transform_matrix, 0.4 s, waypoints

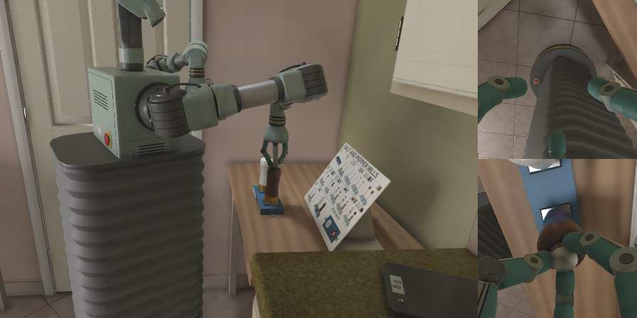R 508 -71 186, 0 1 -100, 31 -95 -1, 18, tips 0 -13 144, 27 -1 146, -3 11 143. L 343 218 326, 0 0 -100, 82 -57 1, 65, tips 0 40 146, 35 -20 146, -35 -20 146. Base. Camera -282 -954 605, 55 77 -33, 82 -57 4
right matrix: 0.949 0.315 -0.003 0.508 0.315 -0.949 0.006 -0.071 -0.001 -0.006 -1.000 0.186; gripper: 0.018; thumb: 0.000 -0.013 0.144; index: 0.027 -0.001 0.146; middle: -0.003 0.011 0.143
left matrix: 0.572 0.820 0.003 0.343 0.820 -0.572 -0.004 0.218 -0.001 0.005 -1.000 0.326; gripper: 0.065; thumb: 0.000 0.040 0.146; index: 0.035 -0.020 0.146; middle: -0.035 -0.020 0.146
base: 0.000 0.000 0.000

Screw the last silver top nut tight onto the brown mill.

right matrix: 0.869 0.496 -0.004 0.508 0.496 -0.869 0.001 -0.071 -0.003 -0.003 -1.000 0.186; gripper: 0.014; thumb: 0.002 0.006 0.134; index: -0.022 0.002 0.120; middle: 0.007 -0.016 0.127
left matrix: 0.572 0.820 0.003 0.343 0.820 -0.572 -0.003 0.218 0.000 0.005 -1.000 0.326; thumb: 0.000 0.041 0.147; middle: -0.036 -0.021 0.146
